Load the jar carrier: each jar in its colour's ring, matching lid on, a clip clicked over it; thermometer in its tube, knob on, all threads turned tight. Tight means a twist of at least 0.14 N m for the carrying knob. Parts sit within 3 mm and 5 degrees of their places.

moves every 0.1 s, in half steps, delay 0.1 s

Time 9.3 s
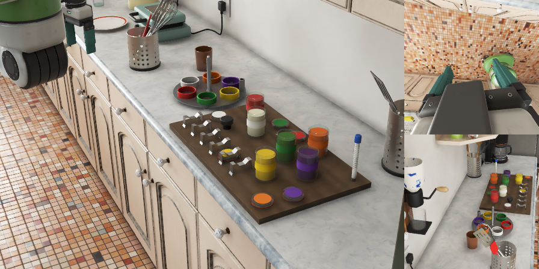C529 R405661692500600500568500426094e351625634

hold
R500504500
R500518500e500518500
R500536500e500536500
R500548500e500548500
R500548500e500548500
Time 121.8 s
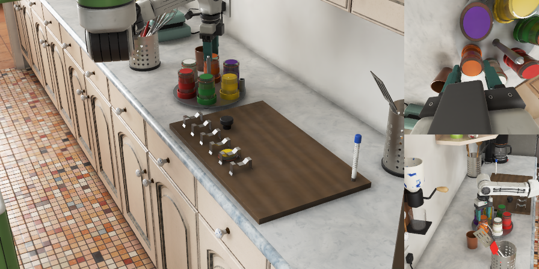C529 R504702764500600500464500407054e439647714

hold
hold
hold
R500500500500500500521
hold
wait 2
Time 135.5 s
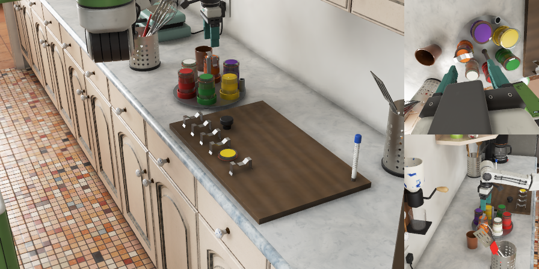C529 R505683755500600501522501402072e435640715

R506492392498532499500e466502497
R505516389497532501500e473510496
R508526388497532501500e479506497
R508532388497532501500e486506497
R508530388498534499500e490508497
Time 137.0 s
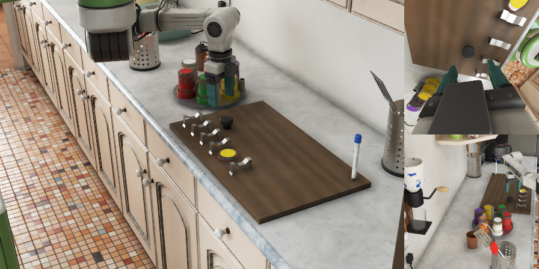C529 R510699668500600500435500424072e439649714

R506528392500530500500e584520488
R506530392498530499500e590520480
R508532393498530499500
R508534397500528500500
R505536413500524500500
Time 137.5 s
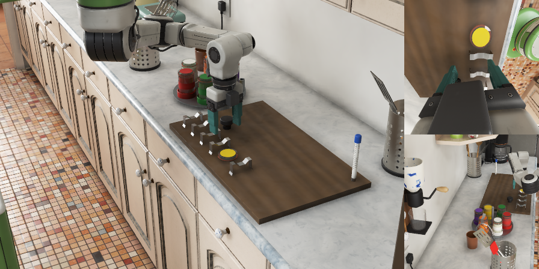C529 R511708640500600500417500445072e462655709

R503536435500518500500
R501528461498510499500
R502518483
R500508496500502500500
hold
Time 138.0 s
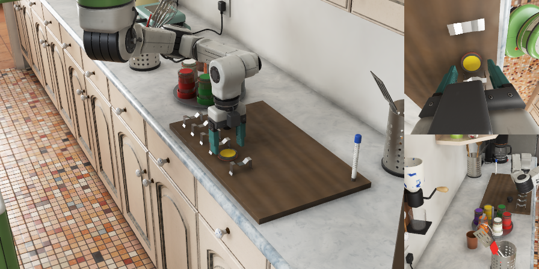C529 R512715627500600500411500455072e475662702

hold
hold
hold
R500514500
R500526500500498500500
R500526500
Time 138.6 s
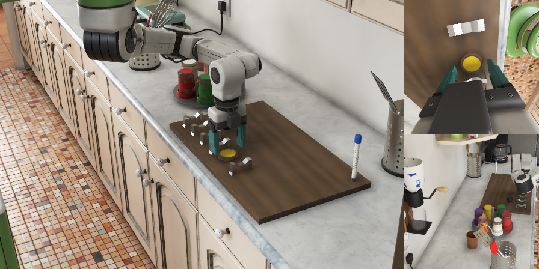C529 R512716627500600500411500455072e475662701

R500516500
hold
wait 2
R498500499500500500460
R500500500500500500460
R500500500500500500460
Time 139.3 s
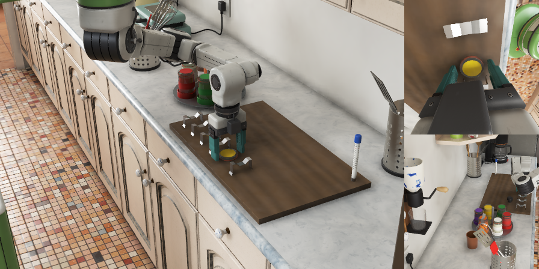C529 R512720627500600500411500454072e474664701

hold
R498498499500500500460
R500498500500500500460
R500500500500500500490
R500500500500500500490
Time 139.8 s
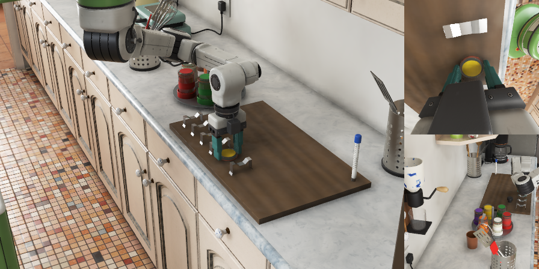C529 R512720627500600500411500454054e474664701

R500486500500500500490
R500462500500502500500
R500434504500506500500
R500412513500512500500
R501418538499516502500
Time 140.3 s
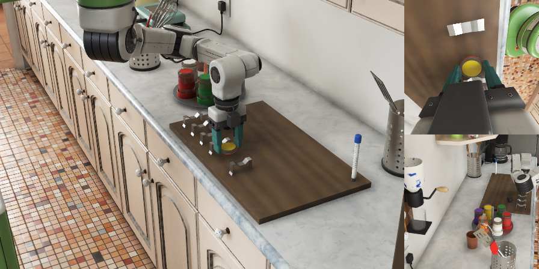C529 R512713628500600500410500456054e476661702

R503446571499518502500
R504472596500518500500e418458540
R505486607501518498500e406464537
R506492610500520500500e408472529
R506494610502520501500e416478521
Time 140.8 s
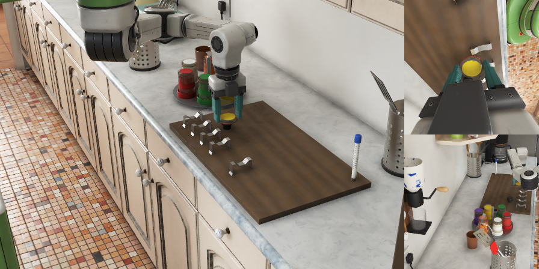C529 R513700647500600500404500471054e461649711

R505494607503520499500e426476515
R505496607501522498500
R507496608500522500500
R507494608502520501500
R505494607502520501500
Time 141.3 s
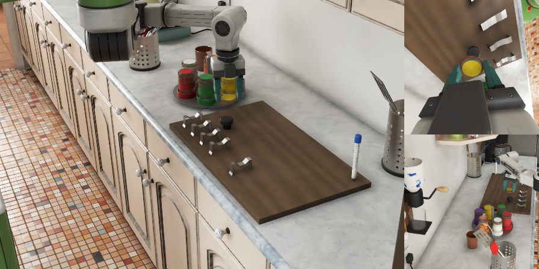C529 R515699676500600499401500490054e442644715

R505494607500522500500
R505494607501522498500
R505494607503520499500
R507494608502518501500e498506499
R507494608500518500500
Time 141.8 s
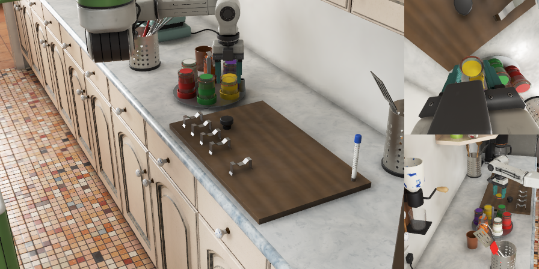C529 R517697705500600500400500509054e435641715

R504496597500516500500
R503498580503514499500
R504504555503510499500
R503508530
R503506512
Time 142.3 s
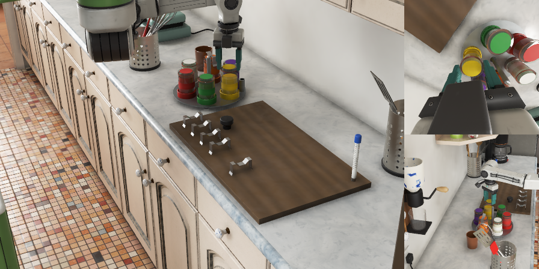C529 R518697728500600500402500522054e437641715

R501502503
R500500500
hold
hold
hold
R500512500
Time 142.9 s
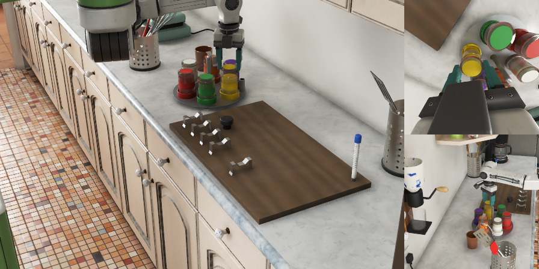C529 R519698730500600500402500522054e437642715

R502524501
R502524501
R500516500
hold
R498502499
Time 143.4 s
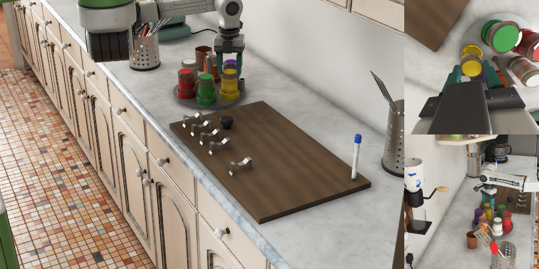C529 R519703730500600500402500522054e438644715

hold
hold
R498502499500500500521
hold
hold
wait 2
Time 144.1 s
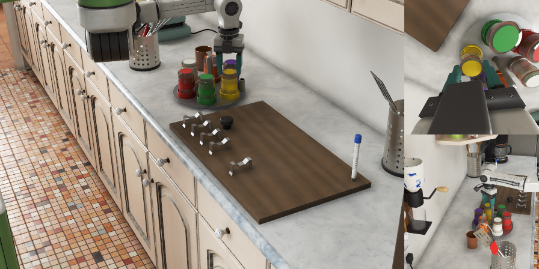C529 R519703730500600500402500522054e437645715

R500500500
hold
hold
R499486497
R497464496
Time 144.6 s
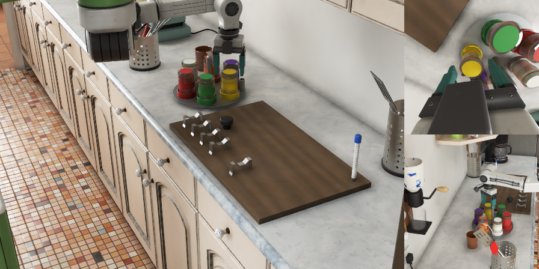C529 R519703730500600500402500522075e437645715

R487452480500492500500e485472504
R471458450500482500500e469488500
R456478427500474500500e453512495
R449504417500470500500
R448524415499468502500
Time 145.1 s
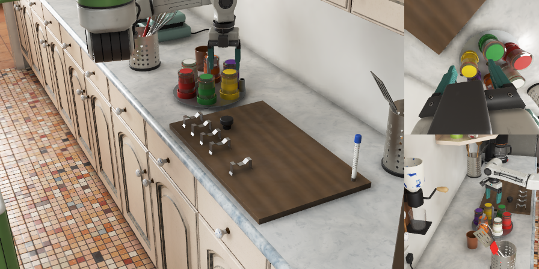C529 R513694721500600500401500511075e431642715

R447530412497466501500
R447532412498466499500
R447532412500466500500e455534483
R449532413499468502500e462534482
R448532415497468501500e464536478
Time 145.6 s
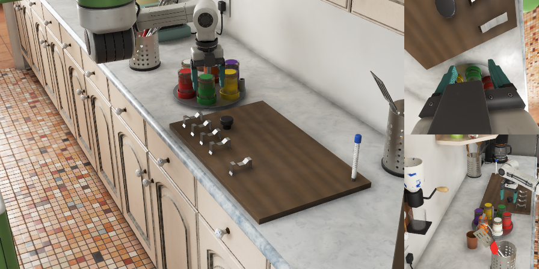C529 R499702698500600501402500480075e418652711

R455530424497472501500
R463528440500480500500
R475524459500488500500
R486518478499494502500
R495512491499498502500
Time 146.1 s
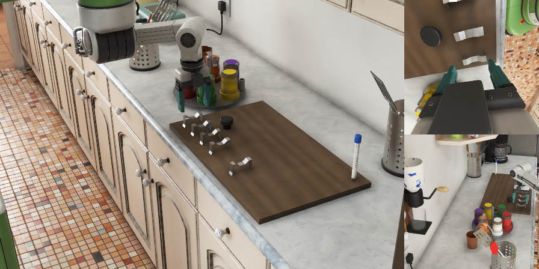C529 R488710680500600501409501460075e410661705

R499504497
hold
hold
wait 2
R499516497500498500500
R499532497
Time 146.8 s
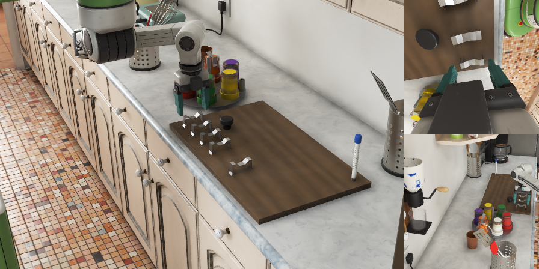C529 R487711679500600500409500459075e410662705

R498538499
R500536500
R501526498
R500514500501500498500
hold
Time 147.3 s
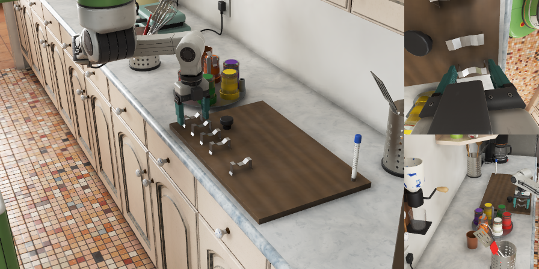C529 R487720679500600500409500458075e408666703

R500502500
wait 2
R500498500500500500460
R500498500500500500460
R500498500500500500460
hold
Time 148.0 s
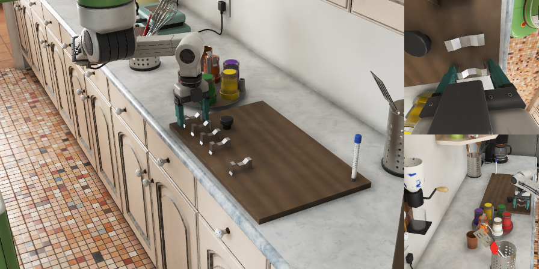C529 R487721679500600500409500458075e408666702

hold
R498500499500500500460
R498500499500500500490
R500500500500500500490
R500496500500498500490
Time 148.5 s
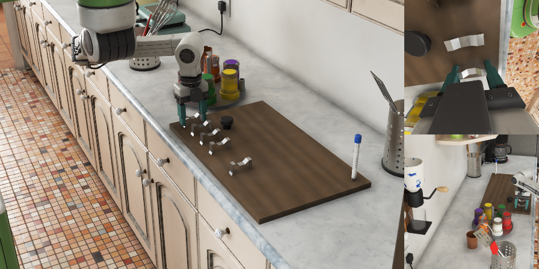C529 R487720679500600500409500458059e408666702

R500476500500496500500
R500452504500492500500
R500434513500482500500e506446525
R499428524498470499500e501434525
R497434538498464499500e491450513
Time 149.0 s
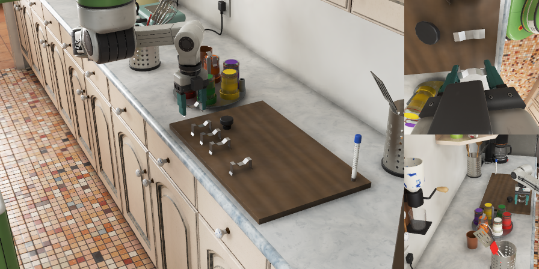C529 R487710681500600501414501449059e409661705

R496446549500462500500e488464505
R498458559500462500500e485448508
R498470564499462502500e489448508
R497480565500462500500e486468502
R497486565500464500500
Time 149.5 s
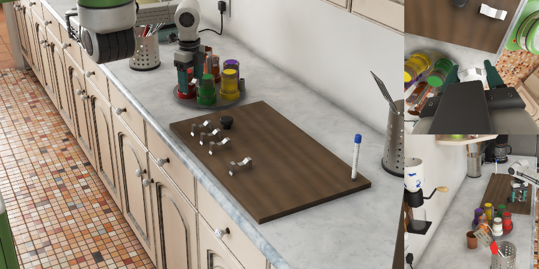C529 R487698696500600499437499422059e406647708

R497490565500464500500
R497494565500462500500
R497496565502462501500
R497498565502464501500
R497498565500464500500
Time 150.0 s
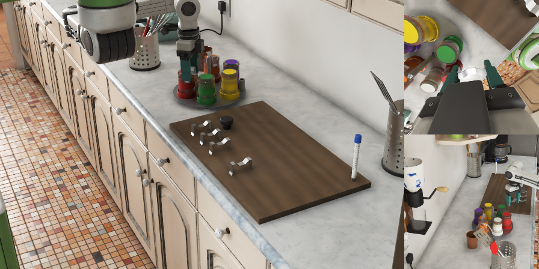C529 R486696713500600500467500406059e404645708

R496498567501462498500
R498498568501462498500e509494504
R498498568502464501500e514490507
R498498568502464501500e514492507
R497498570500464500500e516492508
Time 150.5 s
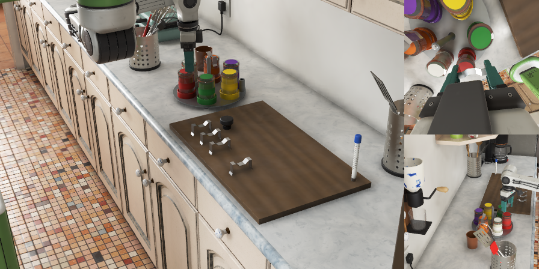C529 R486695731500600500501500400059e406644709

R495498573500462500500
R497498574502464501500
R499500571502466501500
R498504564501472498500
R498506546501482498500
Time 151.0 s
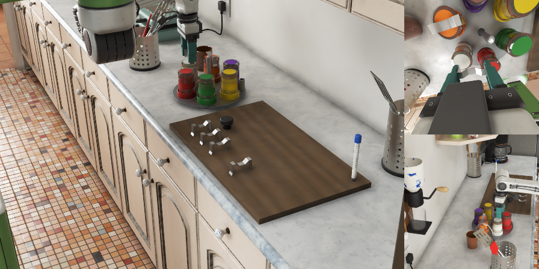C529 R485696751500600499534499406059e412643711

R499506524502492501500
R500502509
R499500502
hold
hold
hold
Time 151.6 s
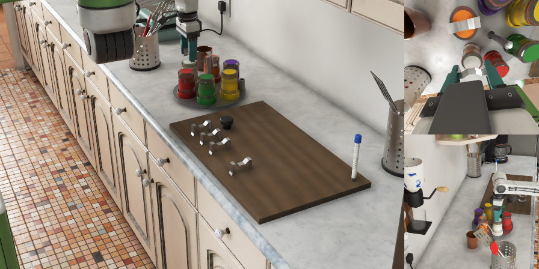C529 R485697755500600500539500408059e415643712

R499514497
R499528497
R500534500e497512496
R500532500501500498500
R500530500
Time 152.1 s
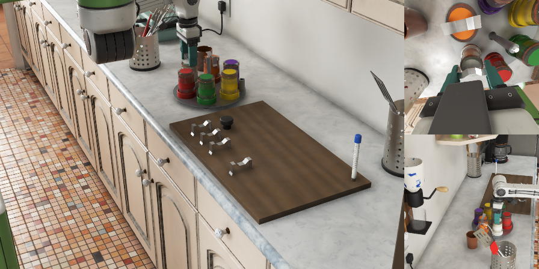C529 R485702755500600500539500408059e415645711

R500526500
R500526500
R501534498
R501536498
R499532497
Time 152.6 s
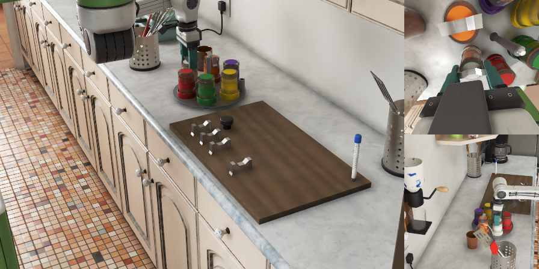C529 R485705755501600501539501408059e415647711

R499520497
R499506497
R499498497
R501494498
hold
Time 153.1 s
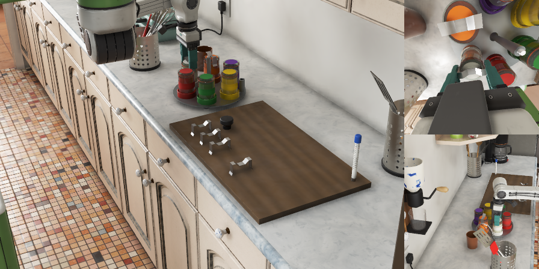C529 R485705755501600501539501408059e414648711

R501494498
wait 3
R499498497
R499502497
hold
hold
